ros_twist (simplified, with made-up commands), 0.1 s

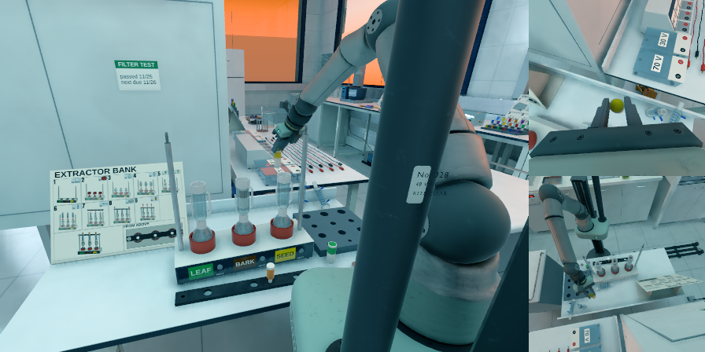R 699 215 301, 46 37 -81, 63 -78 0, 26. Base. Camera -281 272 569, 93 0 -36, 0 -100 1

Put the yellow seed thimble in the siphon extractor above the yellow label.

twist: {linear: {x: -0.097, y: 0.022, z: 0.244}, angular: {x: 0.01, y: 0.01, z: -0.45}}
gripper: {position: 0.000}
cmd_vel: {linear: {x: 0.000, y: 0.000}, angular: {z: 0.00}}
